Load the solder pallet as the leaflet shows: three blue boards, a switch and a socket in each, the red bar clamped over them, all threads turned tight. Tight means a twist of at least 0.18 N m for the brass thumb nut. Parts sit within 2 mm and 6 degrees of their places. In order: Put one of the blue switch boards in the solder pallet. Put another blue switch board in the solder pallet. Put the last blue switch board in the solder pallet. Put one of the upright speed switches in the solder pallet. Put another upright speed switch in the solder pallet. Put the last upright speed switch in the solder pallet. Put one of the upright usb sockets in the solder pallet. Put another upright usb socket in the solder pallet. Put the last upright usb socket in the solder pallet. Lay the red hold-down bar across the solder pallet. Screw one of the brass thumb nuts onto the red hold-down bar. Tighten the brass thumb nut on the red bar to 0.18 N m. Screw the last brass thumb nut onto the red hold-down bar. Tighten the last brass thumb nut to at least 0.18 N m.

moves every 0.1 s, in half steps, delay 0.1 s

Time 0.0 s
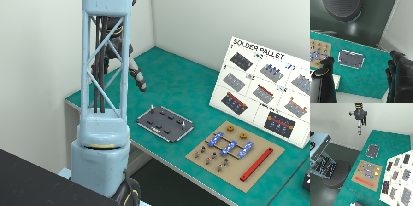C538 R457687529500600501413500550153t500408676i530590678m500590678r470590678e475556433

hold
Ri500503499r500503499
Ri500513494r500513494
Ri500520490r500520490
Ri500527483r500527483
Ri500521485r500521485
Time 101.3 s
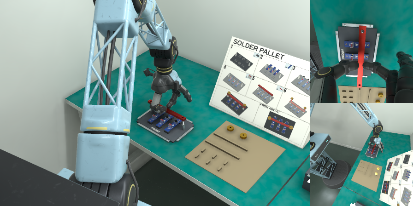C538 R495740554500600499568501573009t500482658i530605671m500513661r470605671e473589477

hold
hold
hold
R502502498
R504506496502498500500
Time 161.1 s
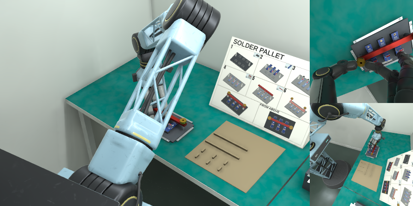C538 R480742567501600496531496405018t500478658i530605671m500519661r470605671e516612479

R500500500498548500500t500505499i500496502m500490495r500497502
R500500500500576500500t500505498i500494504r500494503
R500500498500592498500i500493504r500494503
R500500498500602498500i500494503m500490494r500495503
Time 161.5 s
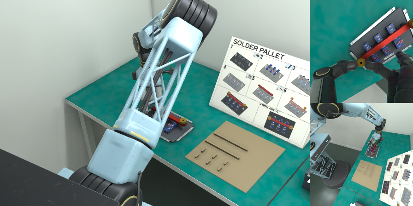C538 R480742567500600496502496400018t500478658i530602672m500518661r470602673e513610479

R500500498498604498500i500495502r500495502
R500500498500604500500
R500500498500602500500
R500502498500602498500
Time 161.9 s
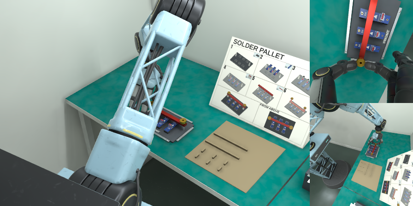C538 R480742567498600497436496423018t500477658i530596675m500518660r470595676e506605479

R500502498498602498500
R500502498498604500500
R500502498500604500500
R500502498500606500500
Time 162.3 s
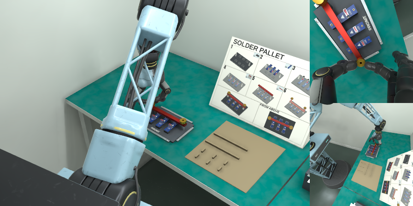C538 R479742567497600499401497484018t500477658i530596676m500518660r470595676e498600480

R500502498498606498500
R500502498498606500500
R500502498500606498500
R500502498500608498500
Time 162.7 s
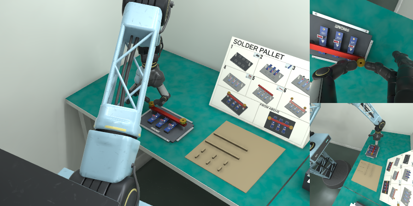C538 R480742568497600501416497555018t500477658i530596676m500518660r470595676e488597480

R498502498500608498500
R498502498500608500500
R498502498500608498500
R498502498500606498500
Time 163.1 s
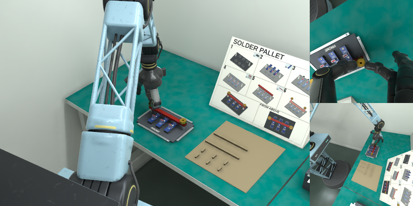C538 R480742568499600503477497597018t500477658i530596676m500518660r470595676e476594481

R498500498500606498500
R498500500500608498500
R498500500500608498500
R498500500500606498500
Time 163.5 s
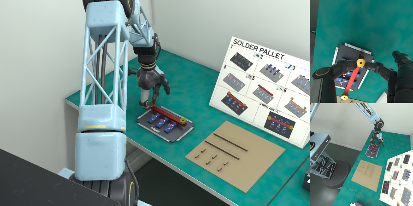C538 R480742567502600502549497587018t500477658i530596676m500518660r470595676e464595483

R498500500500606498500
R500500500500608498500
R500500502500608498500
R500500502500604498500
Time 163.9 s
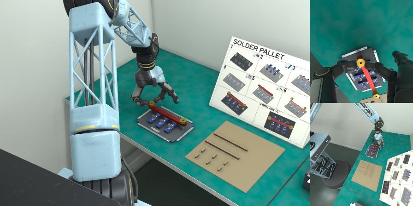C538 R480742567503600500595497530018t500477658i530596676m500518660r470595676e452597484

R500500502500602498500
R500500502500602498500
R500500502500604498500
R500500502500604498500
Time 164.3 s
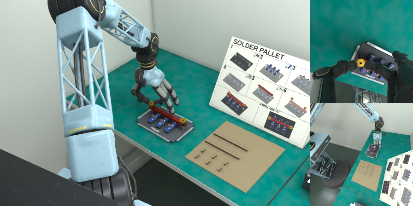C538 R480742567502600498591497459018t500477659i530596676m500518660r470595676e442601485

R502502498500604498500t500506498i500499501m500496500
R502502498500602498500e453532508
R502502498500584498500t500505497m500499501
R502502496498546500500t500506497i500499500m500498500
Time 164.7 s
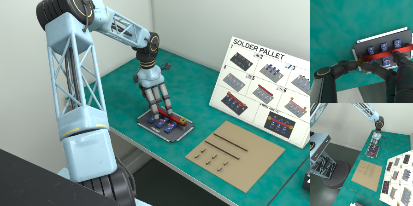C538 R479742567501600497541497409006t500480658i530595676m500509656r470595676e433606487

Rt500506498m500497500
Rt500506498
Rm500498500
R500500500500500500500
